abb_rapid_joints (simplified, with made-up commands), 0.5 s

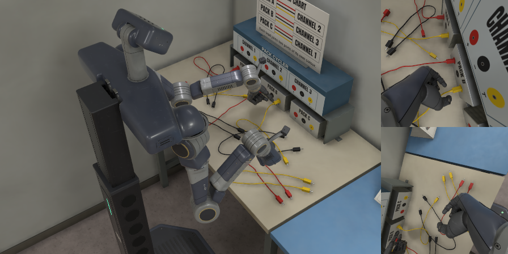R joints 64 13 -45 129 32 -105 107, 423 -210 1028, 52 73 -43, 18 -59 -78, 13, tips 16 27 124, 15 67 125, 7 43 74, -10 40 66, -22 39 59. L joints 2 47 -34 62 3 -85 142, 665 98 924, 58 -40 -71, 8 -84 54, 13, tips 15 -27 124, 15 -67 125, 7 -44 74, -10 -41 65, -21 -40 59. Torso joints 643. Base. Camera -384 -1102 2266, 34 64 -69, 85 -52 -6
T_ROB_R: MoveAbsJ [63.5,12.5,-45.0,128.9,32.2,-105.5,106.8], v10, fine, tool0;
T_ROB_R: g_MoveTo 13.3;
T_ROB_R: Set_thumb [15.6,26.9,123.8];
T_ROB_R: Set_index [15.2,67.1,125.3];
T_ROB_R: Set_middle [6.6,43.3,74.3];
T_ROB_R: Set_ring [-10.0,40.5,66.1];
T_ROB_R: Set_little [-21.7,39.1,59.1];
T_ROB_L: MoveAbsJ [1.5,46.9,-33.8,61.6,3.3,-84.8,141.6], v10, fine, tool0;
T_ROB_L: g_MoveTo 13.4;
T_ROB_L: Set_thumb [14.7,-26.9,124.4];
T_ROB_L: Set_index [15.4,-66.9,125.2];
T_ROB_L: Set_middle [6.6,-43.9,73.7];
T_ROB_L: Set_ring [-10.2,-40.6,65.5];
T_ROB_L: Set_little [-21.3,-39.5,59.0];
Set_torso [642.9];
Set_base [0.0,0.0,0.0];

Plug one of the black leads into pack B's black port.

T_ROB_R: MoveAbsJ [63.4,12.6,-45.0,128.8,32.1,-105.4,106.8], v10, fine, tool0;
T_ROB_R: g_MoveTo 13.1;
T_ROB_R: Set_thumb [16.2,27.6,123.8];
T_ROB_R: Set_index [15.2,67.6,124.9];
T_ROB_R: Set_middle [6.5,43.6,73.7];
T_ROB_R: Set_ring [-10.0,40.4,66.2];
T_ROB_R: Set_little [-21.6,38.7,58.6];
T_ROB_L: MoveAbsJ [2.1,42.1,-34.4,70.8,1.2,-89.8,143.0], v80, fine, tool0;
T_ROB_L: g_MoveTo 13.3;
T_ROB_L: Set_thumb [14.8,-27.6,124.0];
T_ROB_L: Set_index [15.3,-66.5,125.1];
T_ROB_L: Set_middle [6.5,-43.9,74.6];
T_ROB_L: Set_ring [-10.3,-40.6,65.7];
T_ROB_L: Set_little [-20.9,-39.6,59.3];
Set_base [0.1,0.0,0.0];
